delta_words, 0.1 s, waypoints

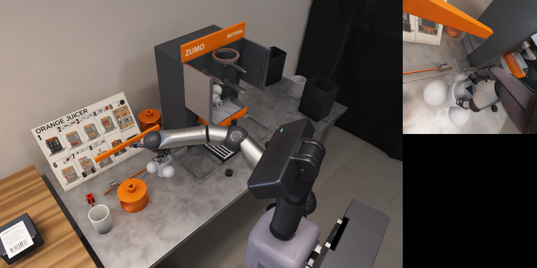R -168 908 843, -8 100 -6, 33 8 94, 36, tips 12 15 104, 21 65 106, 5 61 104, -8 36 46. Base. Camera 1775, 0 68 74, 100 0 0

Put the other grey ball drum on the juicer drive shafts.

R right 40 up 18 near 5 tipnear 8 cw 5 tipleft 12 close 15t504528491i498482496m500493498r500499501 B500500500
